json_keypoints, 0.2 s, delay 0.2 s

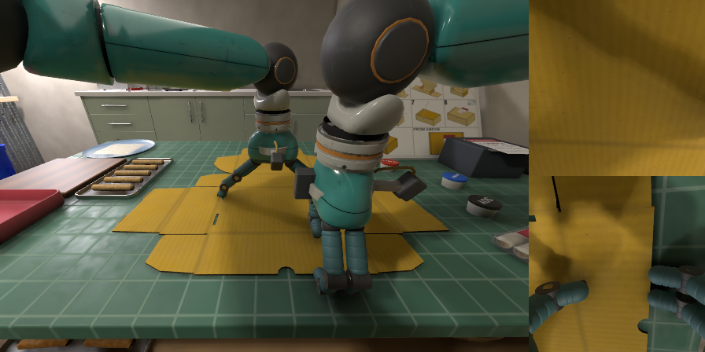R 393 -78 4, 12 0 -99, -99 0 -12, 49, tips 0 -33 130, 12 34 131, -12 34 131. L 546 -17 -4, 5 -1 -100, 1 100 -1, 126, tips 0 102 125, 12 -103 128, -12 -103 128. Base. Head 0 26. Camera 192 0 218, 90 0 -43, 0 -100 0
{"right": {"points": [378.2, -77.7, 122.9, 427.2, -77.4, 8.0, 358.3, -77.7, -0.4], "thumb": [0.0, -32.7, 129.6], "index": [11.5, 33.9, 130.7], "middle": [-11.5, 33.9, 130.7]}, "left": {"points": [539.6, -15.1, 116.0, 546.3, 56.5, -4.6, 544.8, -89.6, -3.0], "thumb": [0.0, 102.4, 125.2], "index": [11.5, -103.4, 127.7], "middle": [-11.5, -102.7, 128.2]}, "base": [0.0, 0.0, 0.000], "head": [0.000, 0.449]}

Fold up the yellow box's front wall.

{"right": {"points": [391.2, -78.6, 120.7, 435.5, -78.5, 5.4, 377.5, -78.6, -2.1], "thumb": [0.0, -32.8, 130.3], "index": [11.5, 31.8, 131.7], "middle": [-11.5, 31.9, 131.7]}, "left": {"points": [539.6, -14.9, 98.6, 545.1, 57.0, -22.0, 543.8, -89.1, -20.7], "thumb": [0.0, 97.9, 127.9], "index": [11.5, -99.5, 130.5], "middle": [-11.5, -101.8, 129.1]}, "base": [-0.2, -0.2, 0.000], "head": [0.002, 0.448]}
